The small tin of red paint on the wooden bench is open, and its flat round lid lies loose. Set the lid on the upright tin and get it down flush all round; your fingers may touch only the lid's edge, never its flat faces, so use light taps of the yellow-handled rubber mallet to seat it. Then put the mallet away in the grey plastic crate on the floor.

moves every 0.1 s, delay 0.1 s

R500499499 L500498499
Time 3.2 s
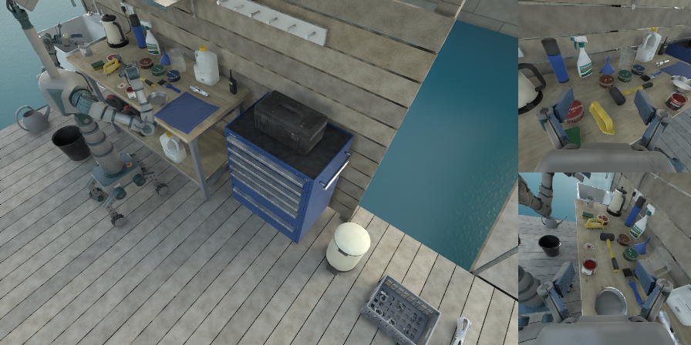C552 R300760662452536580574468559096e334813586 L192768763589521540541502409096e132833721

R500496498e500495496 L500496498
R499489498e501485488 L499489498e498491499
R499481498e501475483 L499481498e496482498
R499475497e501469484 L499474498e495476499
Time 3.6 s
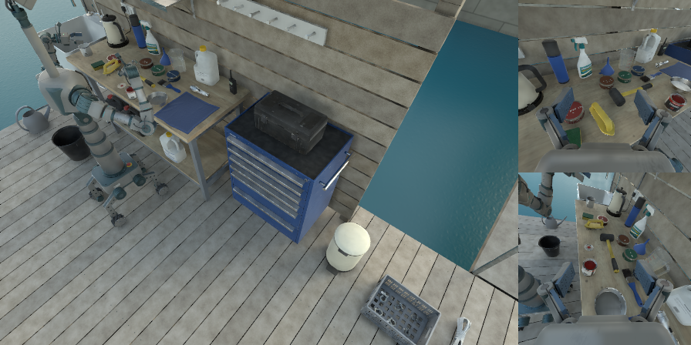C552 R300756663452536580574468559096e334806582 L192764763589521540541502409096e131829721

R500472498e502466487 L499471498e495473501
R500474499e501470489 L500474499e497476500
R500476499e500472490 L500476499e498477499
R500478499e499473489 L500477499e498478498
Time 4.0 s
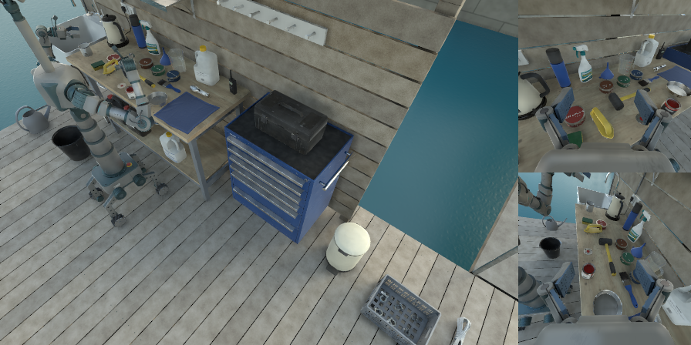C552 R300745662452536580574468559096e335793577 L192753763589521540541502409096e130818721

R500481499e498476488 L500481499e499481496
R500489498e497483488 L500489499e501489494
Re498492491 Le501496496
hold
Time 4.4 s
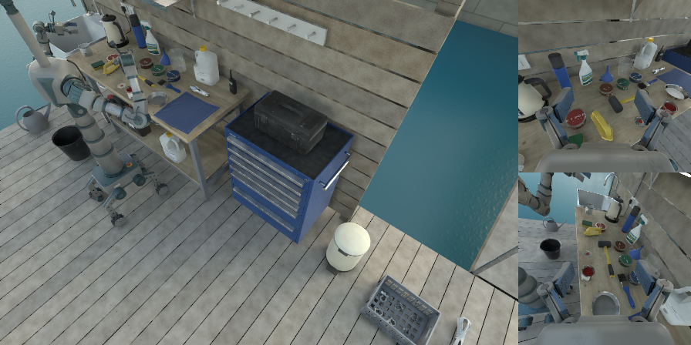C552 R300740662452536580574468559096e334785572 L192748763589521540541502409096e129812719

hold
hold
R500498499
L503502497500501501500
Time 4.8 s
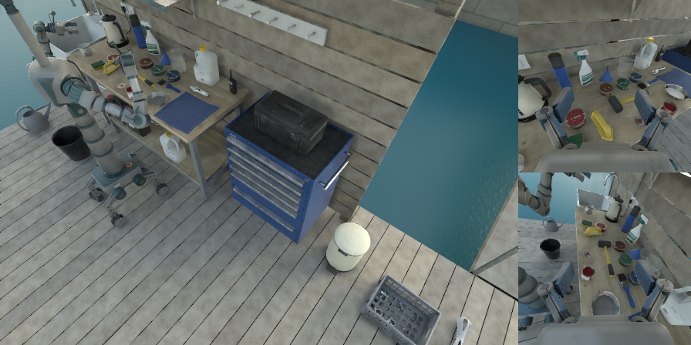C552 R300740662452536580574468559096e334785572 L192748763589521540541502409096e129812720

L509510495500503502500
L518522493499506505495
L526533490498508507500
L530539489498510508493
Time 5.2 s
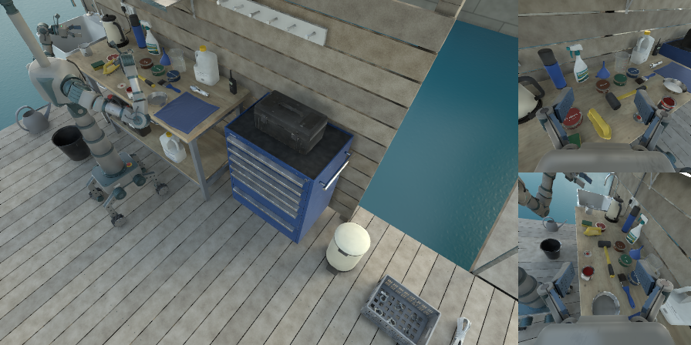C552 R300740663452536580574468559096e334785572 L199757760590527533533503406091e130815717

L531540488498510508500
L531540486498510508500
L529541485499509508497
L528542484499509507496
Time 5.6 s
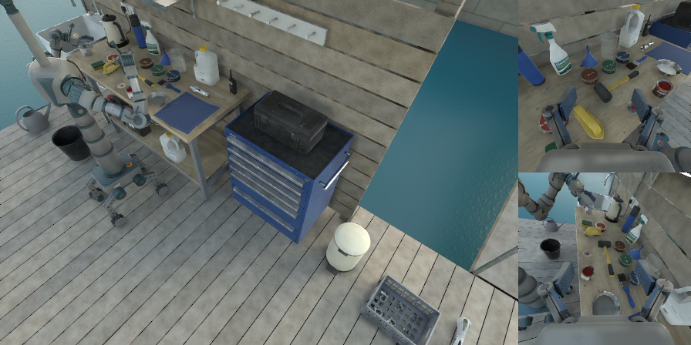C552 R300740663452536580574468559096e334785572 L213776755590539519519504402086e132820712

L526542482498508506500
L525542481498507506500
L524542480499507506500
L523542479499506506500
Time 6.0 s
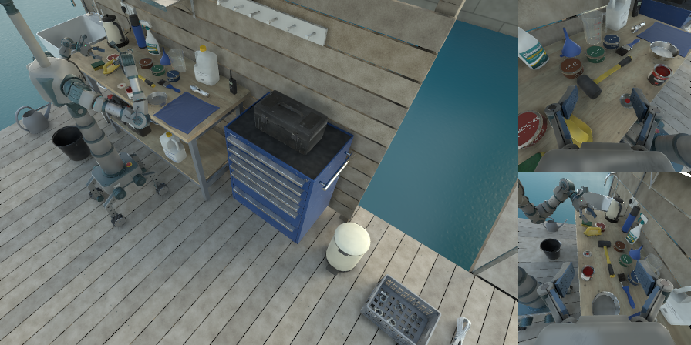C552 R300740662452536580574468559096e334785572 L224794748588547508507503400085e133824705

L522542479499505505500
L521542478499505504500e507512480
L520543477499505504500e508511480
L520542477499505504500e508509483
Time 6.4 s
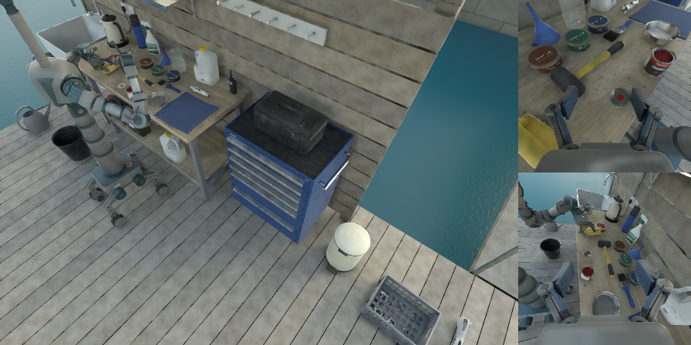C552 R300740662452536580574468559096e334785572 L234813739585553500500501400085e136829697

L520540478499505504500e508508486
L516533482499504504500e508506489
L510522487500503503500
L505512493
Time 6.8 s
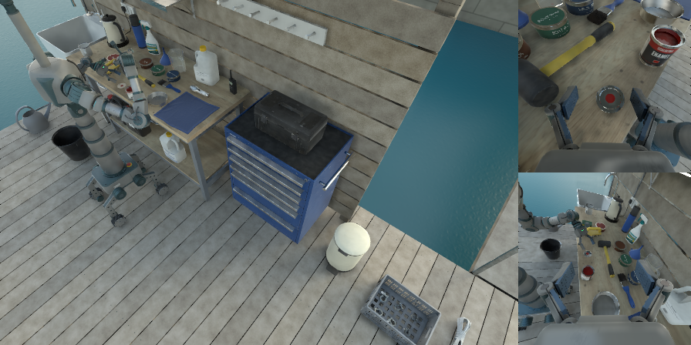C552 R300740662452536580574468559096e334785572 L241829731582557495493500400085e138831691

L501504497
hold
hold
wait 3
L498497500
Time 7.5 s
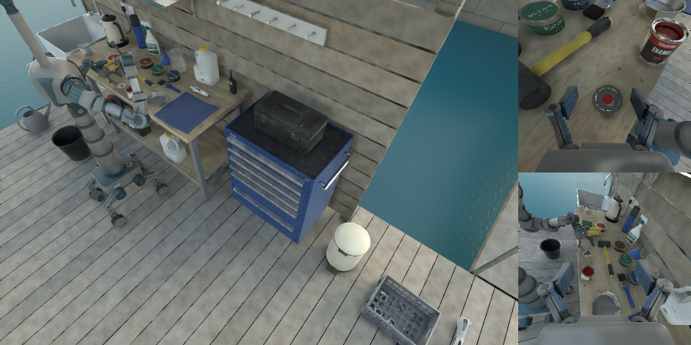C552 R300740662452536580574468559096e334785572 L242829731582557495493500400085e139832691

hold
hold
hold
L500504498
L502511496
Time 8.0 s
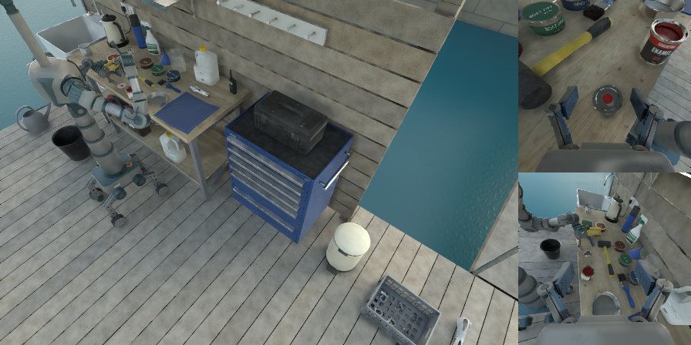C552 R300740662452536580574468559096e334785572 L241829731582557495493500400085e138832690

L502515494
L502517494
L501513497
L499508499
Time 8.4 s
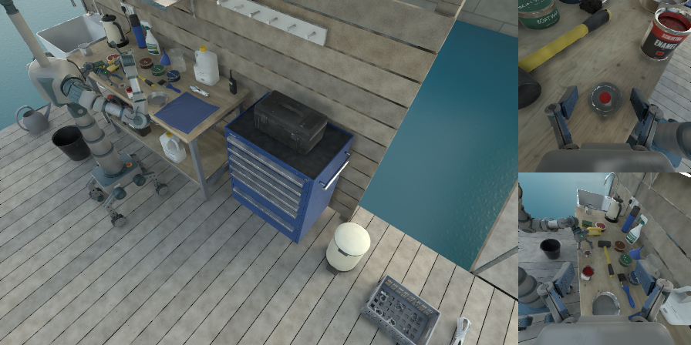C552 R300740662452536580574468559096e334785572 L243836729582557495493500400085e138832686

L498503500499500500500
L499500499
hold
L499499500500500500471
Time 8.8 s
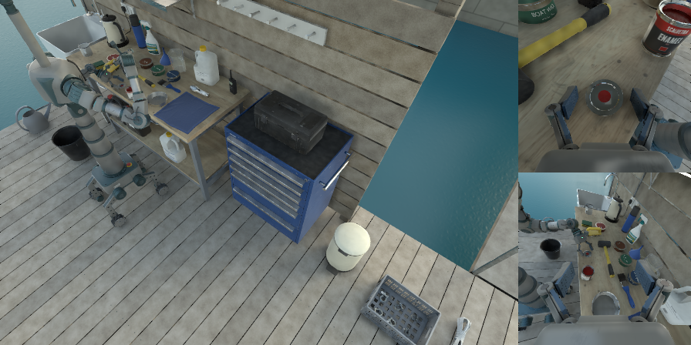C552 R300740662452536580574468559096e334785572 L243838729582557494493499400085e138832686

hold
hold
hold
hold
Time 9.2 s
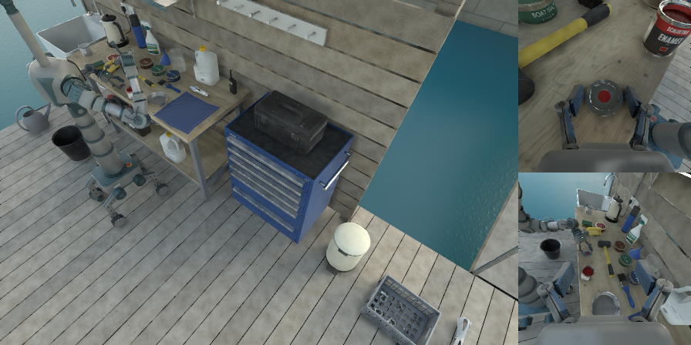C552 R300740662452536580574468559096e334785572 L243838729582557494493500400069e138832686

hold
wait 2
L501488497500501500500
L503475495500502500500
L506460492500504500500e513501523
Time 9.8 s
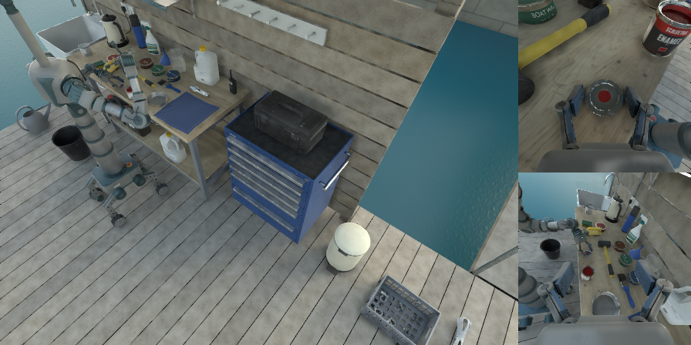C552 R300740662452536580574468559096e334785572 L243834728582557494492500400069e139832689

L511452488500505500500e520501530
L519457479500507500500e528501529
L527469470500508500500e534503522
L533485463500508499500e536506510
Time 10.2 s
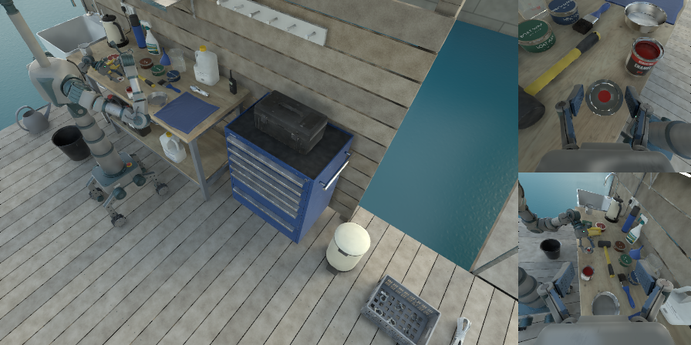C552 R300740662452536580574468559096e334785572 L250817721581558487484500401069e150833700

L536497460500508499500e535508500
L536503459500507499500e535508494
L533503462500507499500e532507492
L525503471500505500500
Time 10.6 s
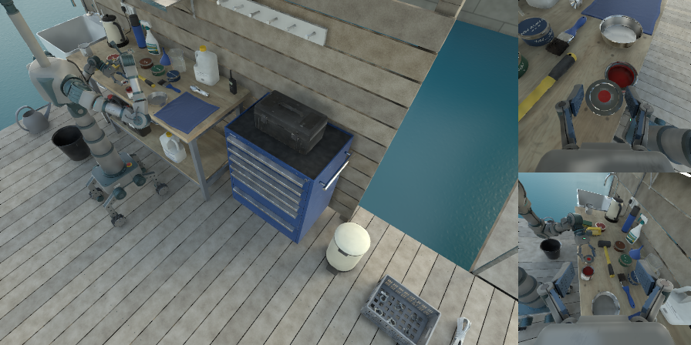C552 R300740662452536580574468559096e334785572 L265817705579558479474500403069e165836699

L515502481500503500500
L506500491500502499500
hold
hold
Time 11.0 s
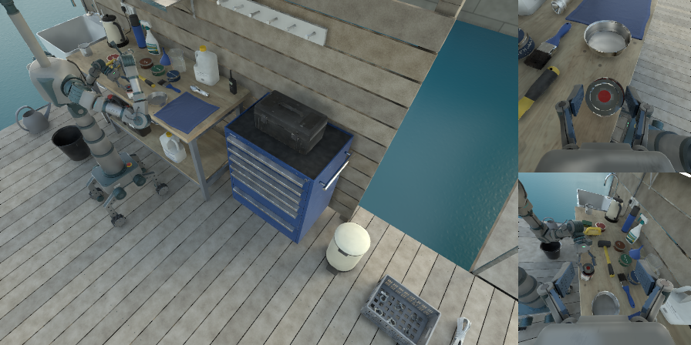C552 R301740662452536580574468559096e334785573 L271817698578557475469500405069e169837697

hold
L499500500
hold
L500500499
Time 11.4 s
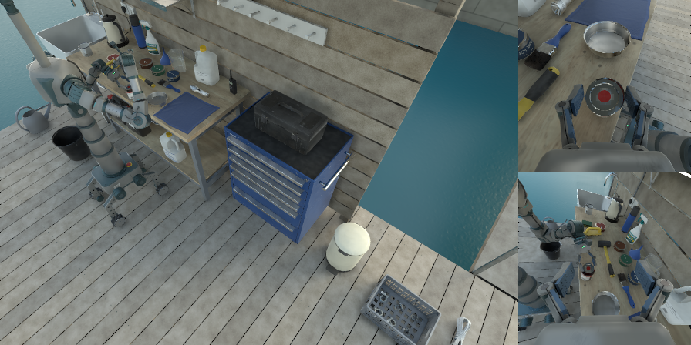C552 R300740662452536580574468559096e334785573 L271818698578557475469500405069e169837697

L502501497
L502502497
L501502498
L500501499
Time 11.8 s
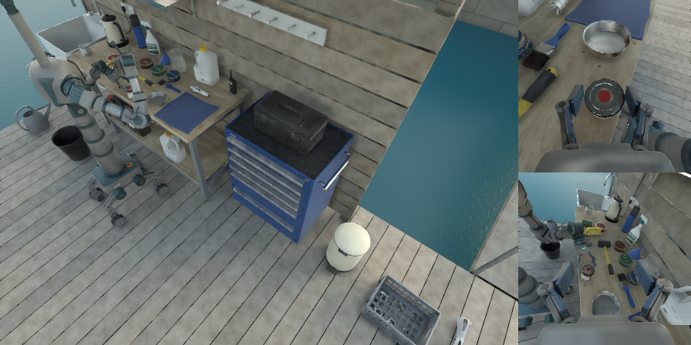C552 R300740662452536580574468559096e334785573 L273819697578557475470500405069e169837696

L499501500
L499500500500500500517
hold
hold
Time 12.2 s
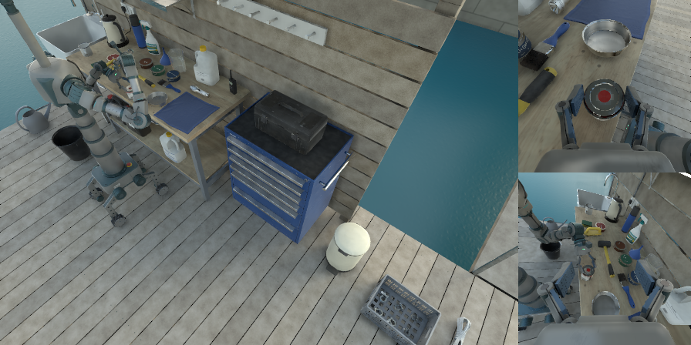C552 R300740662452536580574468559096e334785573 L273820697578557475469500405072e169837696

hold
hold
hold
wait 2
R495504510499500500497 L490491502
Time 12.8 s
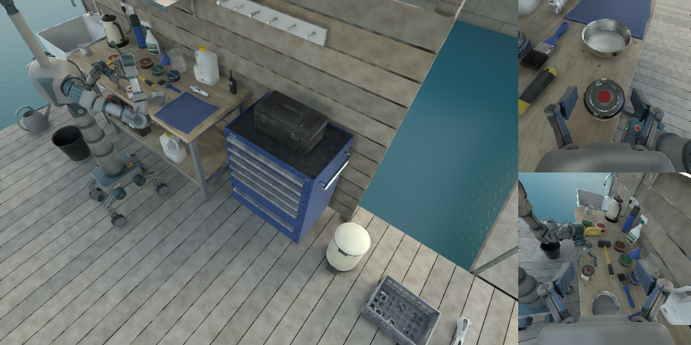C552 R300741662452536580574468559096e334785572 L273819697578557475469500405086e169837696

R492511521498499500490 L480482506
R489518534498499500500 L468478515499502500500
R488524542497499500492 L460477522499503500500e478491520
R486526546496499500500 L455481527500505500500e471489520
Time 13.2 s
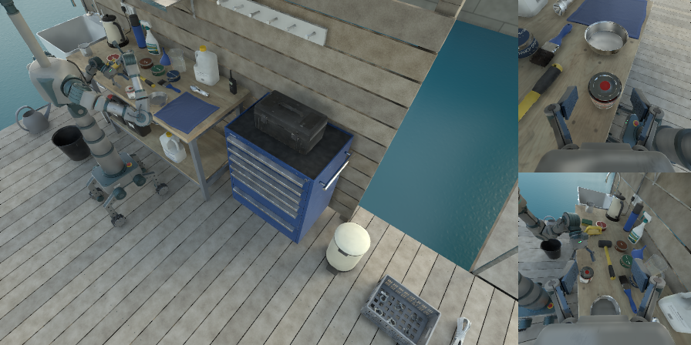C552 R297748675451538578574471561080e335787583 L261812702577557473468500405086e162835702

R485526547496499499493 L453486530500507500503e467486519
R486526546497500499500 L453488532500508500500e465484517
R487527545497500500494 L454489532500508500500e467484514
R487527544496499500500 L454489531500507500500e470484512
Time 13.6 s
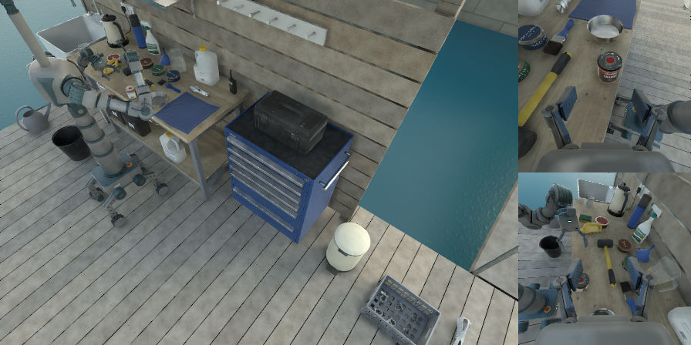C552 R292760696449542575573474564068e333792599 L242806715574557466458500409089e147828709

R487528544496499500496 L454489531500507500500e474484510
R487529543496499500500 L455489530499507500500e478484510
R486531542496499500496 L459489528499507500500e476481512
R486532541495499499500 L468492521500505500500e479481511
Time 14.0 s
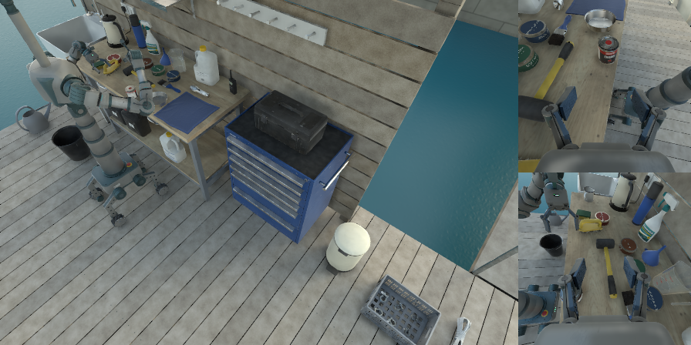C552 R287773715447547571571479567059e328795614 L223802728571557458449499414089e136821713

R486533539495499499500 L479494513501504501500e482483509
R486535537494499500500 L489496506e489489506
R486537535494499500497 Le496495503
R486538533494499500500 L500499498500500500500
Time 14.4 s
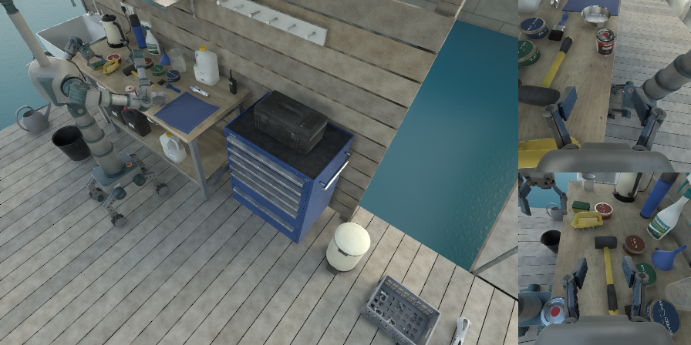C552 R280789732445553565569485571056e321797627 L217801733569558456446500416089e131817715

R485540531493498500500
R484541529493498500500
R484541528493498500500
R485541527492499500500
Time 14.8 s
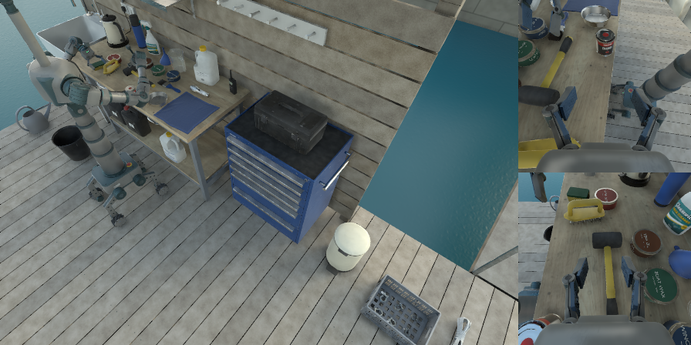C552 R273809747442560555566495575056e312798639 L218801732569558456446500416089e131817715

R486538526493499500500
R489529520495499499500
R493518511497499499500
R497507504
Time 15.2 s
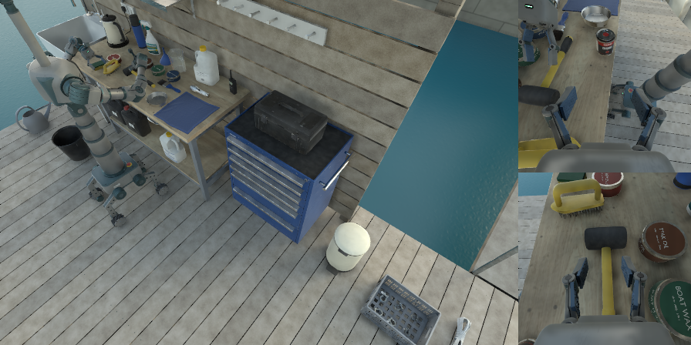C552 R268821755441564549564500577056e303797649 L217801733569558456446500416089e131817715

hold
R501499498500501500500 L501498498
hold
hold
